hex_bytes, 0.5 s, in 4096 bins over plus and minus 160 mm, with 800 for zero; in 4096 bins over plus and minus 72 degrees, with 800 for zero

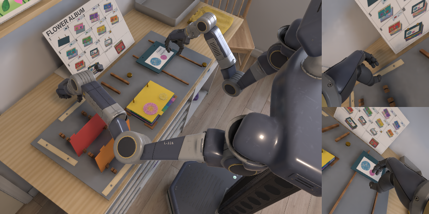R 122 813 876, 0 100 0, -84 0 54, 30, tips 15 24 124, 23 69 125, 7 69 125, -10 40 66, -22 39 59. L -303 854 610, -1 100 1, 82 2 -57, 30, tips 15 -24 124, 24 -69 125, 7 -69 125, -10 -40 66, -21 -39 59. Base. Camera 941, 6 83 56, 100 -7 0

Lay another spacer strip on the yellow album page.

800800800800800800B108008008008008008008008008008008008008008008007D779F88C7E280180DAF2800800800800800800800800800800800800800800800800800800
